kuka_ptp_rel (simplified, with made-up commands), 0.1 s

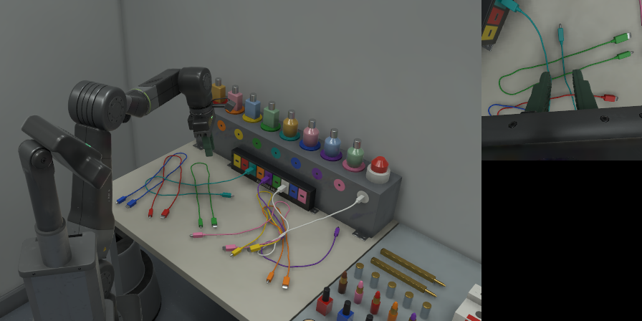R joints 35 26 70 -9 81 74, 424 -373 172, -6 -16 -99, -95 30 0, 27. Torso joints 333. Base. Camera -969 -167 1068, 81 -18 -55, -20 -98 2

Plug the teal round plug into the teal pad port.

PTP_REL {A1 -1.03, A2 -0.15, A3 2.73, A4 -3.30, A5 -3.12, A6 2.26}
